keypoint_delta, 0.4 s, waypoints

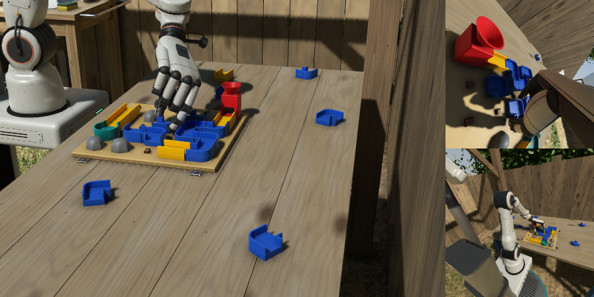R -140 505 1276, -38 89 -23, 51 0 -86, 35, tips 21 28 176, 21 105 178, 9 62 99, -14 56 86, -30 56 78. Base. Camera 545, 0 42 91, 100 1 0

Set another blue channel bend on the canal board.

R490466468499501498500501499t499500500i500499500m500500504r500500506l500500505 B500500500
